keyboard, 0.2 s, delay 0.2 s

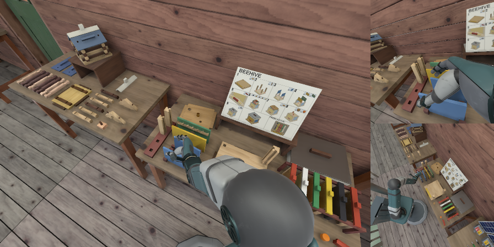R -55 655 371, -70 61 37, 47 1 88, 79, tips 15 -1 125, 21 93 126, 4 94 126. Base. Head 70 53. Camera 873, 0 80 61, 100 0 0

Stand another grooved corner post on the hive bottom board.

> x27 thumb 0 4 0
